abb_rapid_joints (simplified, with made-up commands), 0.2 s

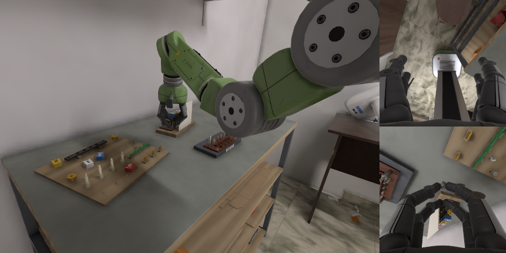R joints 48 -17 54 77 129 122 79, 343 -549 105, 5 -29 -96, 99 15 1, 6, tips 18 -10 147, 18 12 147, -18 6 146, -18 -6 146. L joints -18 -23 87 53 111 159 -142, 452 79 191, 0 0 -100, 0 -100 0, 126, tips 18 74 147, 18 -74 147, -18 -74 147, -18 74 147. Torso joints 809. Base. Camera 190 102 357, 13 -92 -37, -99 -16 6
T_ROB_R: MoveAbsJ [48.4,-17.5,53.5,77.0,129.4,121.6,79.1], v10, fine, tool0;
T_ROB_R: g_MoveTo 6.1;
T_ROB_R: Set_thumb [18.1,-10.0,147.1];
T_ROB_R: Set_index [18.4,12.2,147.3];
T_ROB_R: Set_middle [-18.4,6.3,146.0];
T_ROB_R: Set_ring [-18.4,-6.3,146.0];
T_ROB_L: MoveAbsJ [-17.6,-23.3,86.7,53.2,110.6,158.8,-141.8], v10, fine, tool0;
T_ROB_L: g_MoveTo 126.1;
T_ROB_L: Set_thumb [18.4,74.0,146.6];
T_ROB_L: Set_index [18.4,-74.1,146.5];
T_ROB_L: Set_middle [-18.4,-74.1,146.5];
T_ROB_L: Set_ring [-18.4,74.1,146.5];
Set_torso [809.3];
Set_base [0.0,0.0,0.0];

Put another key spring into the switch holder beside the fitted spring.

T_ROB_R: MoveAbsJ [59.1,-19.7,54.0,78.5,134.2,119.0,66.7], v400, fine, tool0;
T_ROB_R: g_MoveTo 0.0;
T_ROB_R: Set_thumb [18.1,-4.1,144.9];
T_ROB_R: Set_index [18.4,3.3,144.2];
T_ROB_R: Set_middle [-18.4,1.3,144.1];
T_ROB_R: Set_ring [-18.4,-1.3,144.2];
T_ROB_L: MoveAbsJ [-17.7,-23.2,86.7,53.2,110.5,158.8,-141.8], v10, fine, tool0;
